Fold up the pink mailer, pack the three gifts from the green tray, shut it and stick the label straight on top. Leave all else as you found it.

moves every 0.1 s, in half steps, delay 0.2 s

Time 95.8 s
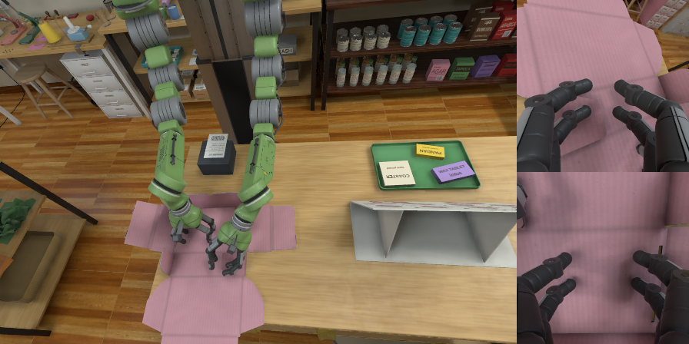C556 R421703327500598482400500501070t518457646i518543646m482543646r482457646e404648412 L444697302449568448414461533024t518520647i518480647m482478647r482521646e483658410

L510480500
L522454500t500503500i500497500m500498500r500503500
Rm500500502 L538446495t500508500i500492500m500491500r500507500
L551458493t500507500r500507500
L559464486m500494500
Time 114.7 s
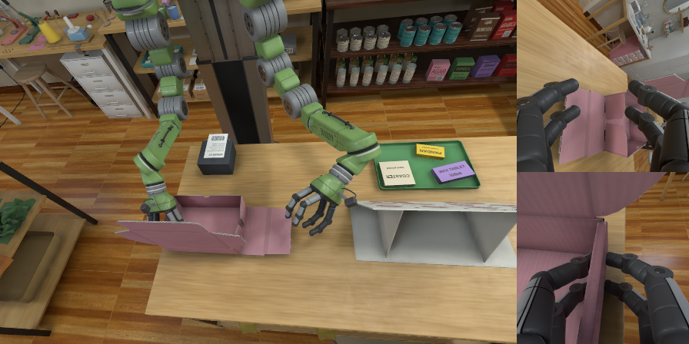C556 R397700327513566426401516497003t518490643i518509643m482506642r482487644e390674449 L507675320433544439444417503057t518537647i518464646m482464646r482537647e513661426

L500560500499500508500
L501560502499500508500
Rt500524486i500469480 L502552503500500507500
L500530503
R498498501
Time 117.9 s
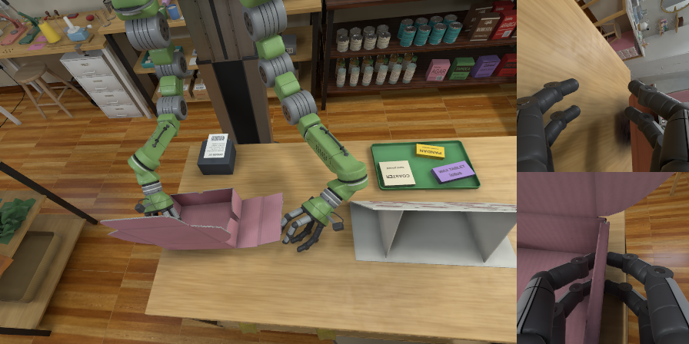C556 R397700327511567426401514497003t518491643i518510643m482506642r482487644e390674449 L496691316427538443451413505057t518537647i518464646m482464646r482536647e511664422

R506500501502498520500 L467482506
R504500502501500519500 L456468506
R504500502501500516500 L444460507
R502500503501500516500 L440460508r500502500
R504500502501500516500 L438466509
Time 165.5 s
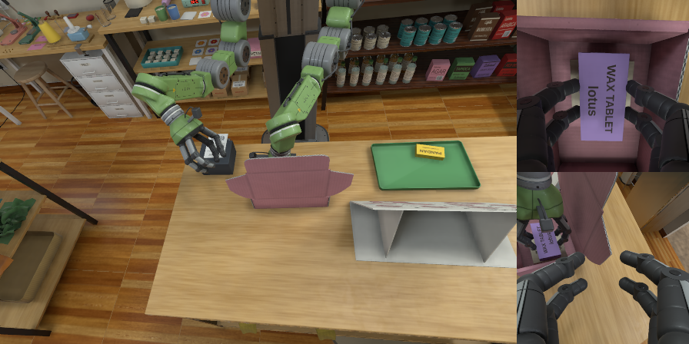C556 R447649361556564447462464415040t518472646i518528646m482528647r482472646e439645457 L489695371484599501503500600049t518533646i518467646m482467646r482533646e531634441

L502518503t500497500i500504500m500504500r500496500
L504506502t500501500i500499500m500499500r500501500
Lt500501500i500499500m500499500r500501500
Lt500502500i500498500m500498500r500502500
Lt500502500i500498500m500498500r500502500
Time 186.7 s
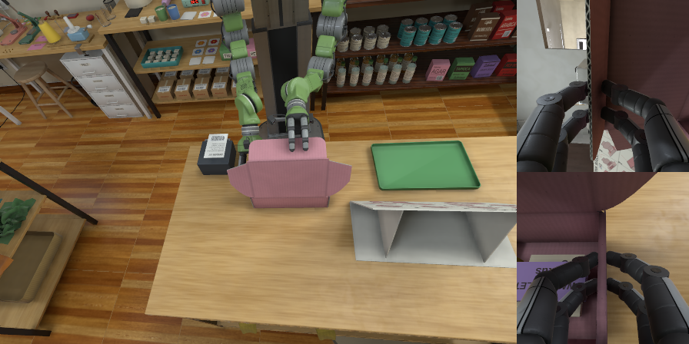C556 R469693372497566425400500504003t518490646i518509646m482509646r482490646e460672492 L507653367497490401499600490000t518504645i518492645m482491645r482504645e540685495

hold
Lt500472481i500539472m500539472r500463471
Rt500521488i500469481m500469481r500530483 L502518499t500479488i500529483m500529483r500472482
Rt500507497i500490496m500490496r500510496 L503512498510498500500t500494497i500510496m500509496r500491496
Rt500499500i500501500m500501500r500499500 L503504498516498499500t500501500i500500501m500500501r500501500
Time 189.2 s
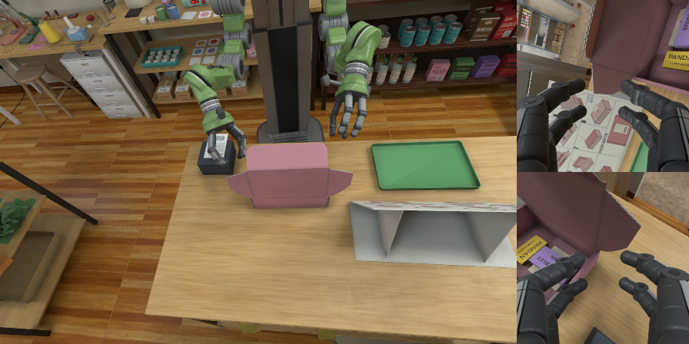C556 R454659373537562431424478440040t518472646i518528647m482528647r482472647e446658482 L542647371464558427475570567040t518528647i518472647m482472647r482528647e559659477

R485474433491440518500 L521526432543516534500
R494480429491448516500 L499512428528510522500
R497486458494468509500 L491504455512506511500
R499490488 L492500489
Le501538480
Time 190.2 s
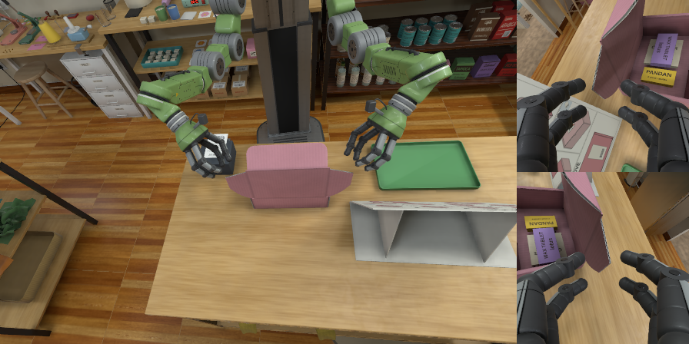C556 R451653359558565450466464413040t518472646i518528647m482528647r482472647e436639459 L546653355439565454472536589040t518528647i518472647m482472647r482528647e569637456

R501496504
L498498504
hold
hold
R514516493500498500500 L486514490501502502500
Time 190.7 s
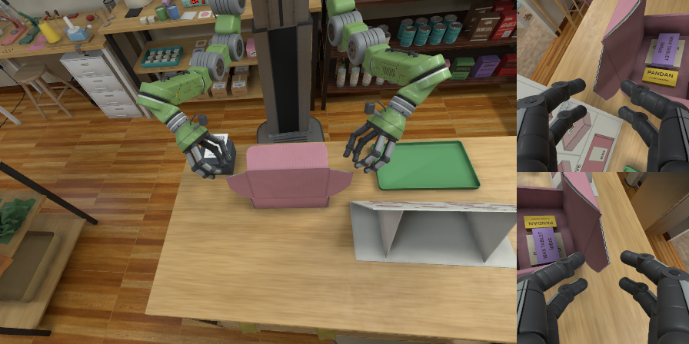C556 R451653359558565450465464413040t518472646i518528647m482528647r482472647e436639459 L546653355439565454472536589040t518528647i518472647m482472647r482528647e569637456

R527530483 L471530479503504500500
R533538477503498500500 L463536475502506499500
R530534479503498500500t500502500i500497500m500497500r500503500 L467534477502506499500t500496500i500503500m500503500r500497500
R519520489t500504500i500494500m500494500r500505500 L479520488500504500500t500494500i500505500m500505500r500495500
Rt500504500r500505500 Lt500494500i500505500m500505500
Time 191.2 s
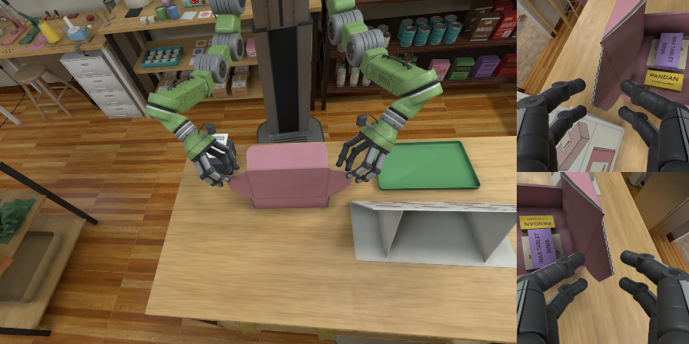C556 R457660354558566452467466412040t518473646i518528647m482528647r482473647e439640456 L539661350438566458476535591039t518527647i518472647m482473647r482528647e566635451

Rt500504500i500494500m500494500r500505500 Lt500494500i500505500m500505500r500495500
Rt500504500i500494500m500494500r500505500 Lt500494500i500505500m500505500r500495500
Rt500504501i500494500m500494500r500505500 Lt500494500i500505500m500505500r500495500
Rt500504501i500494500m500494500r500505500 Lt500494500i500505500m500505500r500495500
Rt500505500i500494500m500494500r500505500 Lt500494500i500505500m500505500r500495500
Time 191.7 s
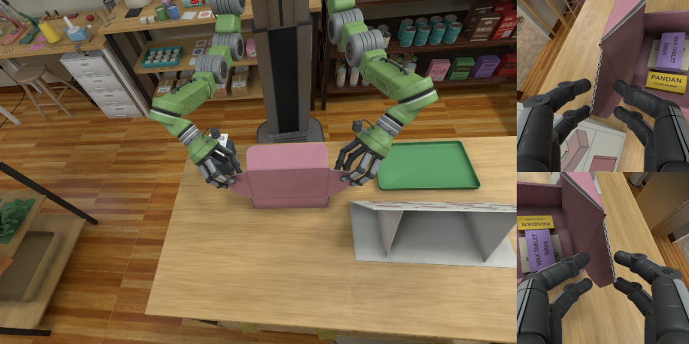C556 R457661354558566452467465412024t518479646i518519647m482519647r482480647e439640456 L538661349437566458476535591021t518517647i518480647m482480647r482520647e566635451

Rt500506500i500494500m500494500r500505500 L500498503t500494500i500505500m500505500r500495500
Rt500506500i500494500m500494500r500505500 Lt500494500i500505500m500505500r500495500
Rt500505500i500494500m500494500r500505500 Lt500494500i500505500m500505500r500495500
R501498504t500506500i500494500m500494500r500505500 Lt500494500i500505500m500505500r500495500
Rt500506500i500499500m500494500r500505500 Lt500499499i500505500m500506500r500495500
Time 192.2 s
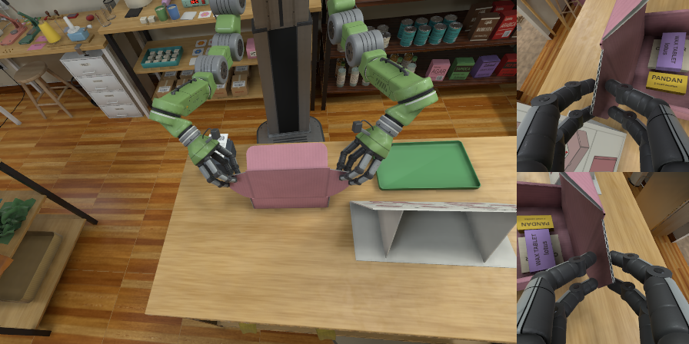C556 R457661354558566452467465412008t518487647i518511647m482511647r482487647e439640456 L538661349437566458476535591006t518508647i518487647m482487647r482513647e566635451

Rt500506500i500500499m500495499r500505500 Li500503500m500501500r500495500
Rt500501499i500496498r500502499 Li500501499r500495500
Rt500504498i500489496m500492496r500506497 Li500500499r500495500
Rt500507496i500484494m500486493r500511494 Lt500495498i500507497m500507497r500495497
Rt500509496i500484494m500485493r500514494 Lt500492497i500513495m500513495r500492495
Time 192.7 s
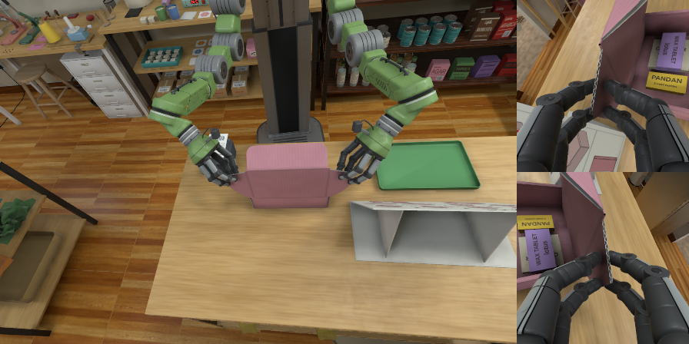C556 R457661354558566452467465412001t518492647i518508647m482507647r482490647e439640456 L538661349437566458476535591003t519508647i518489647m482488647r482507647e566635451

R501498504500502500500i500486494r500513494 L500498507501498502500t500490496i500516494m500517493r500489494
R503498515506516498500 L499498516508484501500i500514494
R507498527514530495500 L497498527515470504500m500513494r500488494
R510500532519538492500 L494500533519462506500
R513500532518540490500 L492500535518462509500
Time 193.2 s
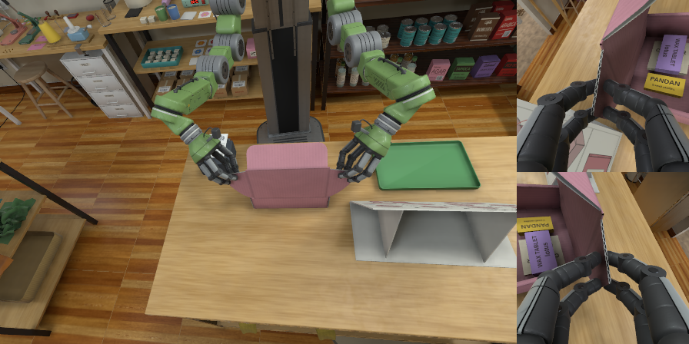C556 R458661357553568449454472416000t518492647i518507647m482506647r482491646e441643460 L537662352442568454462527588000t519507646i518492646m482492646r482507646e564638454

R516500530517538486500 L490500531518462512500
R517502527516538484500 L486502529516462516500
R519502523513536481500 L482502527514462517500i500511495r500489495
R522504524512536479500i500489495r500511495 L480504524514464520500
R522504521511536478500 L479504522513464522500
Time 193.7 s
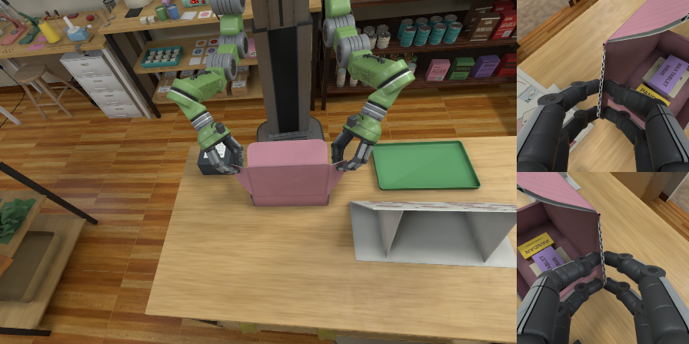C556 R461661363544569442427490432000t518492647i518506646m482506647r482492646e446648469 L535662359451569447434510574000t518507646i518492646m482492646r482507646e560646465

R524504520507536475500t501510495i500490495m500487494 L478506520512464524500
R526504516504536475500 L475506520508466526500t500490495m500511496
R526506513503534473500 L475506517504466527500
R527504511499534471500 L473506514502466528500
R527504511497534471500t500510495i500491497m500489495r500512494 L472506512501468529500
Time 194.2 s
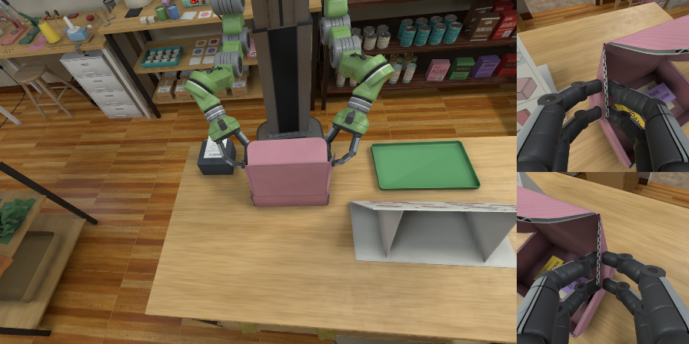C556 R466662367538564433409511460000t518491647i518505646m482505646r482491646e451654479 L530663364456564437414488549000t518507647i518493646m482493645r482507646e556653475

R526506509494532470500 L474508511496470529500
R524508510489528474500 L476510512491472526500
R516518520474516484500 L483520521477484519500i500510497m500509497r500487494
R510528532462504495500 L491532533462496509500
R506536537456500499500t500512494i500492497r500514493e503538549 L495540538456500504500e502582584
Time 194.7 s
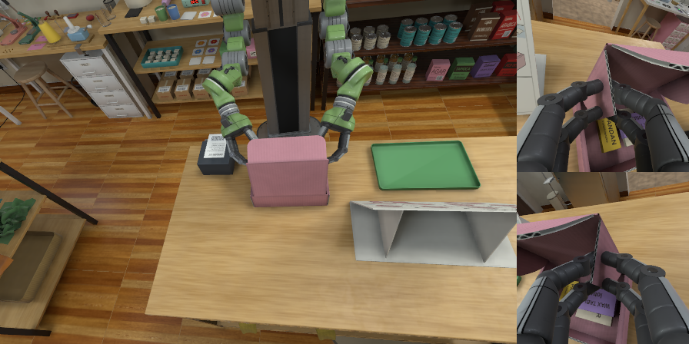C556 R472664370532549419406530481000t518490647i518505646m482505646r482490647e455663492 L525664367461549422409470528000t518508647i518493645m482493645r482508647e553663487

R507540534454498500500 L495544535455502502500
R507544531452498502500 L496548532456504504500
R507544527455498502500 L497550527455504505500
R506548523455498502500 L496554522453502503500
R505546518458498503500 L498552518458502503500t500491496i500507498m500507498r500489495
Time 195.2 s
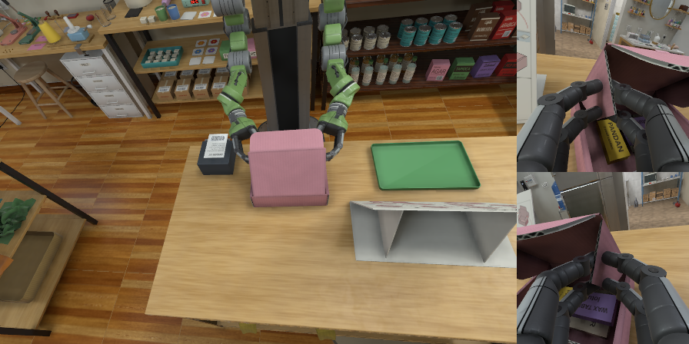C556 R472674379531510405406517471000t518490647i518506646m482506646r482490647e455678513 L525674376460509409409482538000t518508647i518492646m482493646r482508647e554681507

R504530509474498501500 L501536512474502501500t500497498i500503499m500503499r500496498
R504510502 L502518503t500501500i500499500m500499500r500501500
L503508500t500501500i500498500r500502500
R504498502498498501500 Lt500501500i500497501m500497501r500502500
L504502499t500502500i500497500m500498500r500502500
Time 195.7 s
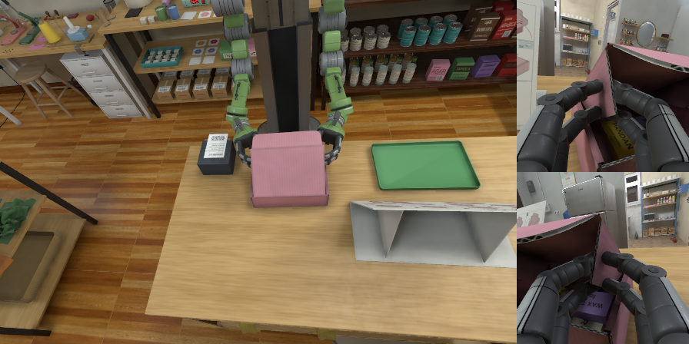C556 R472679381530495405406512469000t518491647i518506646m482506646r482490647e456688517 L526679378460494409410488541003t519510648i518491646m482491646r482510647e554690512

Ri500493498m500490496r500515493 L504500499t500506499i500494500m500494500r500506500
L506498501t500511499i500488500m500487500r500510499
L503498505t500501499i500497500m500494500r500501499
L503500525t500503500i500495501m500491501r500504500
L505502545t500506500i500492500m500488500r500508500
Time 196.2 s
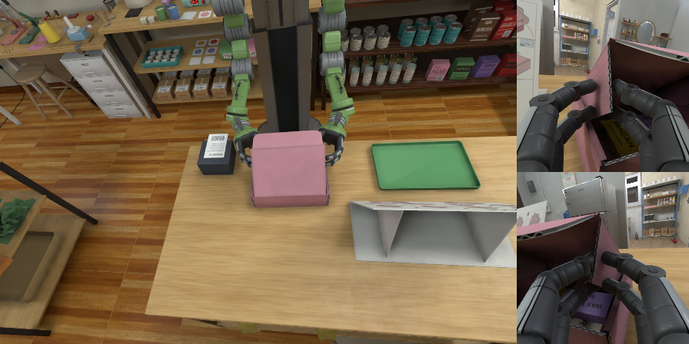C556 R472679381530495405406512469000t518490647i518506646m482506646r482491647e456688517 L527680378459495409410488541020t519518647i518482646m482481646r482517646e554690512

L506502557t500512500i500488500m500484499r500512500
L509498555500502497500t500502500i500498500m500499500r500503500
Re500508497 L531494534513516484500t500502500i500498500m500502500r500503500
L557486512528532466500m500506500
L564472494539534458500m500503500
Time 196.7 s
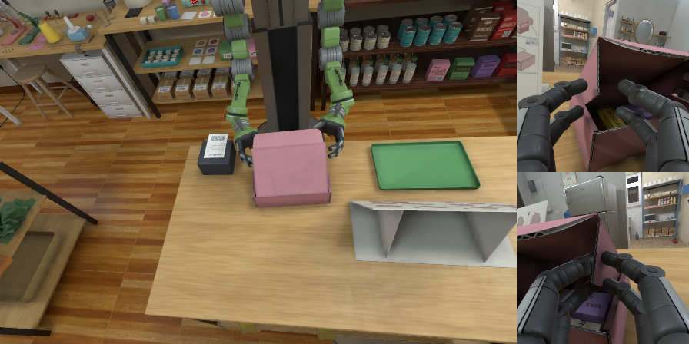C556 R473679381531495405406511469000t518490647i518505646m482506646r482491646e456689517 L531680390452504412412492548032t519524647i518476646m482473646r482524647e555690522

L557454484548526457500
L539422473558510454500
L522398465563498451500
L504404461552504445500
L493428461539524441500
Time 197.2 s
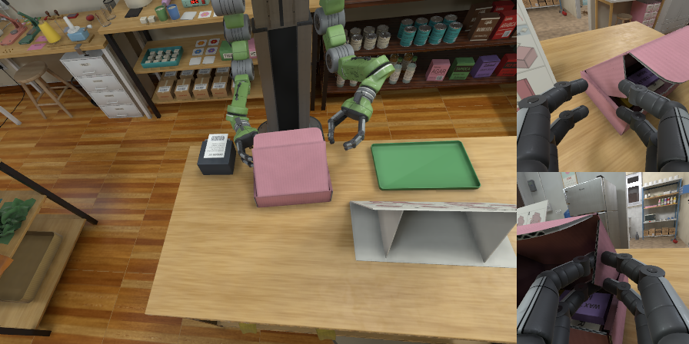C556 R473679381531495405406511469000t518490647i518505646m482506646r482492646e456689517 L542666385451556433419499558034t519525647i518475646m482475646r482525647e560670492

L483456461527546437500
L475474461519562436500t500503500i500497500m500497500r500503500e470394397
L465484464514566436500t500504500i500496500m500496500r500504500e458410408
L453484467512564440500e442420421
L422488479510552452500
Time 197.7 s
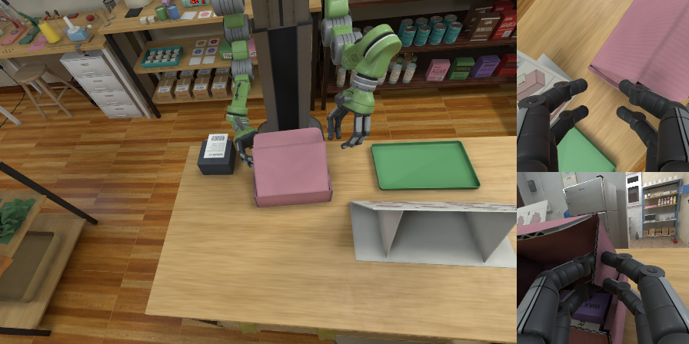C556 R473679381531495405406511469000t518490647i518505646m482506646r482492646e456689517 L537656375474590466456521587039t519527647i518473646m482473646r482527647e554640462

Rt500513494m500490497 L393494489506540464500
L377498495505536469500
L384496498505532472500
L427496500502520482500
L474498501
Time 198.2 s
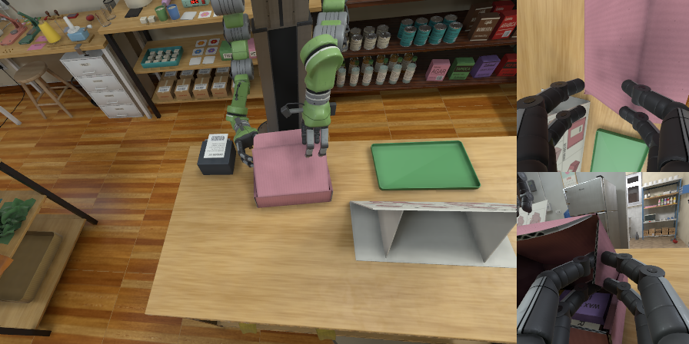C556 R473679381531495405406511469000t518490647i518505646m482507646r482492646e456688517 L512655371497598480501520598042t519529647i518471646m482471646r482529647e533624452

hold
L507500503
hold
hold
L501498504
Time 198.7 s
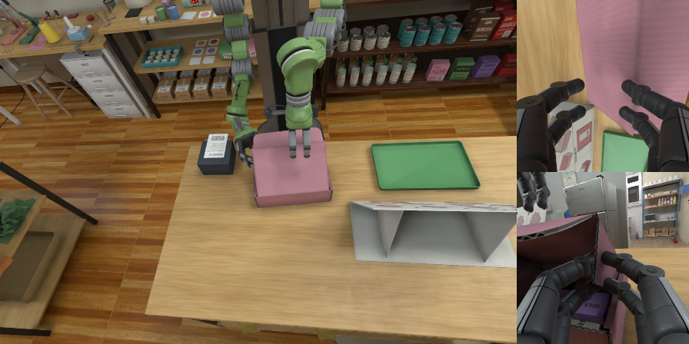C556 R473679381531495405406511469000t518491647i518505646m482507646r482492646e456688517 L508655371499598479505521598042t519529647i518471646m482471646r482529647e531624452

R501496502 L502496506
L503494505
hold
L502498503
hold
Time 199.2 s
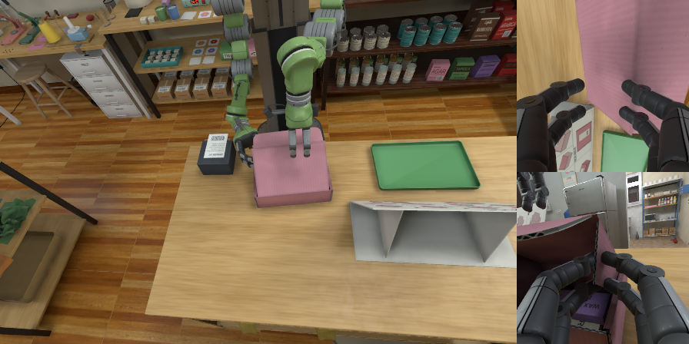C556 R472679381531495405406511469000t518490647i518505646m482507646r482492646e456688517 L509654372499598479505521598042t519529647i518471646m482471646r482529647e531623452

L502500506
L499504520503498500500
Rt500510495i500495498m500492497r500510495 L497508534504494499500
Rt500503498i500498499m500497499r500504498 L496510539507492500500
R501498504t500499500i500501500m500501500r500499500 L494510541507492500500
Rt500499500r500499500 L495510542507494500500
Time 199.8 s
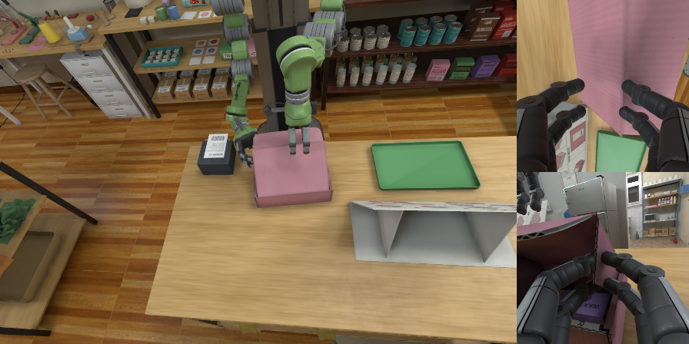C556 R472679381531495405406511469000t518490647i518505646m482507646r482492646e456688517 L508656377499598482501518598042t519529647i518471646m482471646r482529647e531625456

R501498504t500499500i500502500m500502500r500498500 L496510539507494500500
R501498504t500498500i500503500m500502500r500498500 L500506524
Rt500495499i500508500m500506500r500495500 L502502510
R500500503t500490499i500513500m500513499r500489500
R500500507t500499500i500504501m500505500r500498500
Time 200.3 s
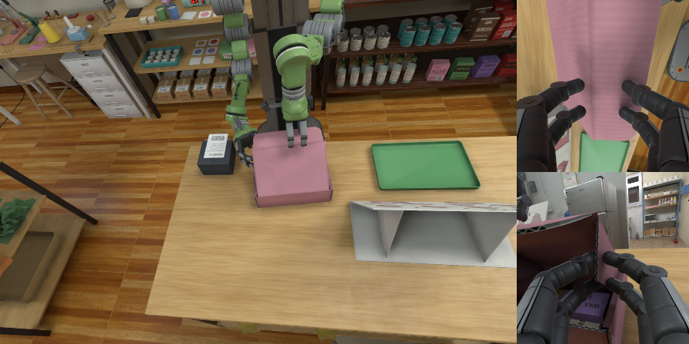C556 R472679381531495405406512468007t518486647i518509646m482512647r482488647e456689518 L507658384500599486497514599042t519529647i518471646m482471646r482529646e531627460

R498500526t500497500i500506501m500507500r500495500
R498498546t500494500i500508500m500507500r500492500
R497500558t500489500i500512500m500510500r500488500
R494498555501496502500t500499500i500502500m500499500r500498500
R475496534512480514500t500499500i500503500m500501500r500498500
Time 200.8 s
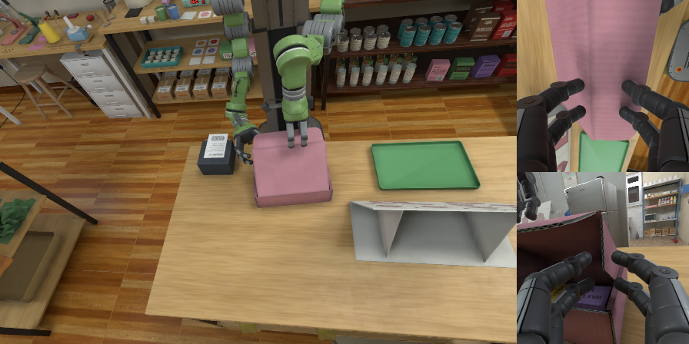C556 R471680391531495405406512468034t518474647i518524647m482525647r482475647e456689526 L507658384500599487497513599042t519529647i518471646m482471646r482529646e531626460

R452490512523464526500t500500499i500502500m500501500r500499500
R437488493533460530500t500492500i500508500m500508500r500492500
R431484482539462529500t500487500i500513500m500513500r500487500 L500500500
R426474457546476517500t500484500i500517500m500516500r500483500
R427464427553496502500t500483500i500518500m500518500r500482500
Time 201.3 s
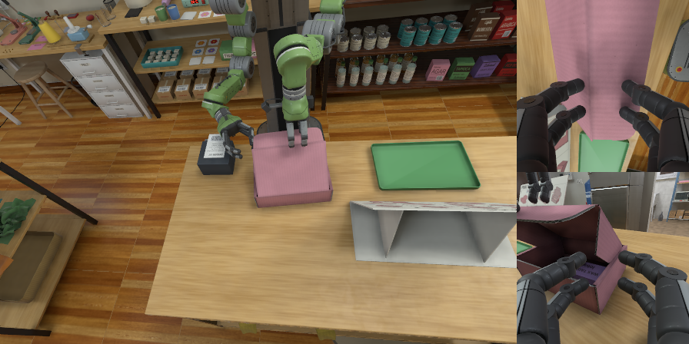C556 R458678391556526421418505444050t518466647i518532647m482532647r482467647e452684513 L507658384500599487497513599042t519529647i518471646m482471646r482529647e531626460

R447474406549508497500t500483500i500518500m500518500r500482500
R471496396542510497500e463438377
R497520390530508498500e478448388
R514538388522508500500
R523548386519508499500
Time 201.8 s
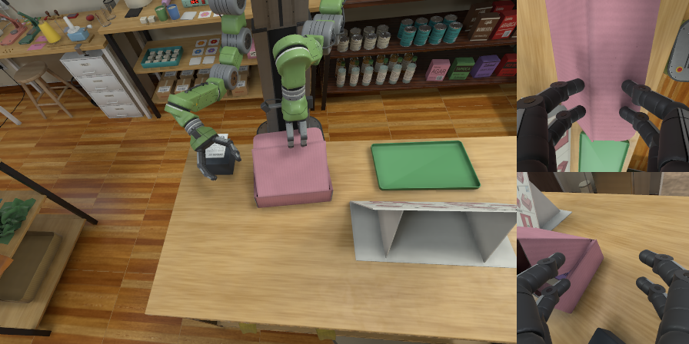C556 R448678365554552434416527453089t518447647i518552647m482552647r482448647e440668479 L507658384500599486497514599042t519529647i518471646m482471646r482529647e531627460

R527548388516506499500
R535542400514506500500
R545536415514506500500
R564522445516504501500 Lr500499500
R583508476514502502500
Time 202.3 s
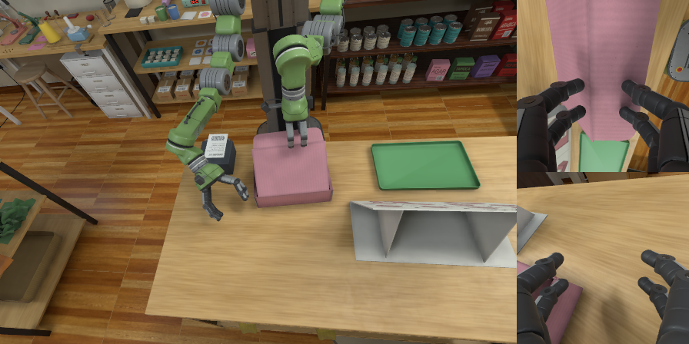C556 R455688340553560440415536461090t518447647i518553647m482553647r482447647e439650453 L507658384500599486497514599042t519529647i518471646m482471646r482529647e531627460

R595502497514502502500
R596502504511500502500
R593504508511500502500
R592506509510500500500 Lr500500501
R581506514507500500500
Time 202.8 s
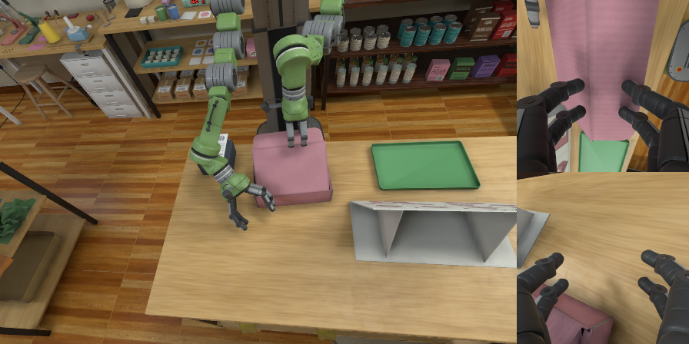C556 R477690337552568448414539466090t518447647i518553647m482553647r482447647e450643447 L507658384500599486497514599042t519529647i518471646m482471646r482528646e531626460

R566508518506500501500
R548510520 L501506504
R536510521e518524512 L502516506e500504497
R521508517e507516507 L500524507497500500500r500501500e502522506
Re504506502 L500524507493500500500e500518503
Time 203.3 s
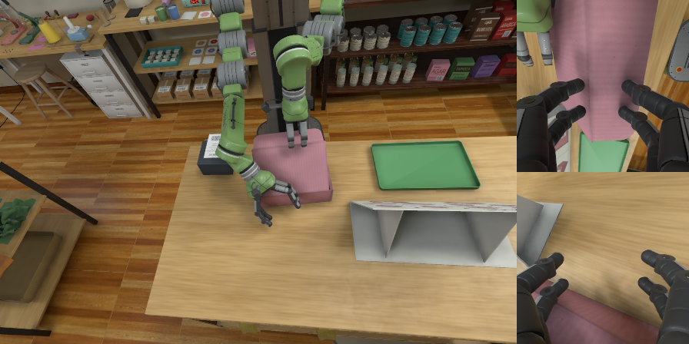C556 R494693341551570451414540468090t518447647i518553647m482553647r482447647e458646449 L507661385501599487497513599042t519529647i518471646m482471646r482528647e531627461

L502524506486500500500
L502526506478500500500r500501499
L502526503476500500500
L502524499473500499500
Rr500500499 L502524496477500499500
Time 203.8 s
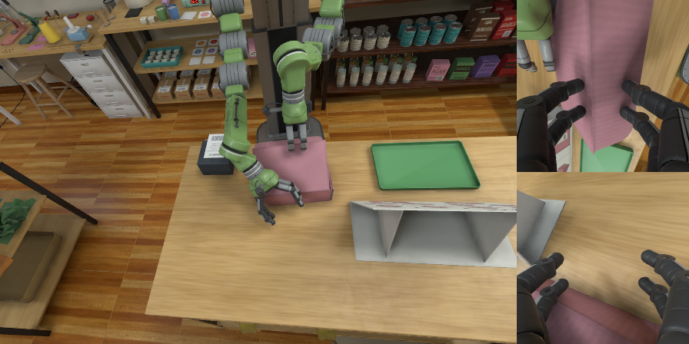C556 R494693341552570451414540468090t518447647i518553647m482553647r482447647e459646449 L507666385501596473497527596042t519529647i518471646m482471646r482530646e532639467

L501524492484500499500
L502522486r500498501
Rr500499500 L503520483503500500500
L504514488506500501500
Lt500499500
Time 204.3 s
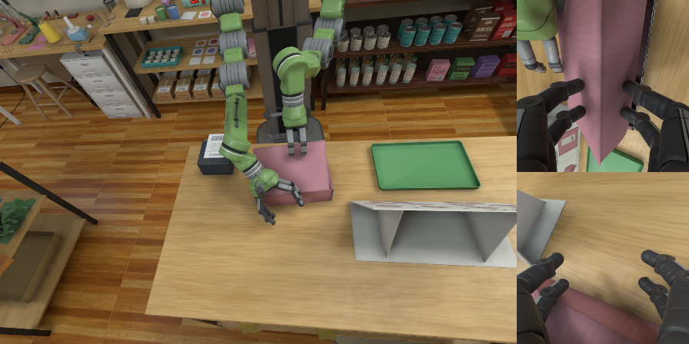C556 R494693341552570451414540467090t518447647i518553647m482553647r482448646e459646449 L507671382501593464497536593043t519530647i518471646m482471646r482530647e532647469

Rr500499500 L502504499r500498500
Lr500497500
Rm500499500
L502510506491498501500t500498500
L502522513480498499500
L502528520473500499500
